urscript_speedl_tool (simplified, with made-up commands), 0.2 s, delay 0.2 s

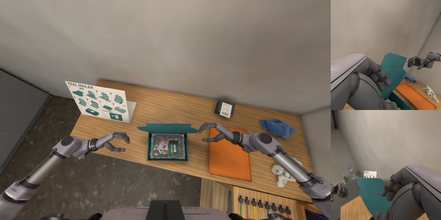R 195 582 85, -87 44 -24, -37 -25 90, 30, tips 15 24 124, 22 69 125, 5 69 125, -13 70 122, -33 70 109. L -215 619 37, 85 39 -35, -46 24 -85, 30, tips 15 -24 124, 23 -70 125, 5 -69 125, -13 -69 122, -33 -71 109. Base. Head 0 69. Camera 1685, 0 93 36, 100 0 0

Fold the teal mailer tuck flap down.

right: speedl(in_tool([0.001, 0.092, 0.018, -0.21, 0.34, 0.56]), a=5)
right: rq_move(175)
right: set_thumb([0.000, 0.000, 0.000])
right: set_index([0.000, 0.000, 0.000])
right: set_middle([0.000, 0.000, 0.000])
right: set_ring([0.000, 0.000, 0.000])
right: set_little([0.000, 0.000, 0.000])
left: speedl(in_tool([0.051, -0.213, 0.044, 0.30, 0.27, -0.55]), a=5)
left: rq_move(174)
left: set_thumb([0.000, 0.000, 0.000])
left: set_index([0.000, 0.000, 0.000])
left: set_middle([0.000, 0.000, 0.000])
left: set_ring([0.000, 0.000, 0.000])
left: set_little([0.000, 0.000, 0.000])
set_base([0.000, 0.000, 0.00])
set_head([0.00, 0.00])
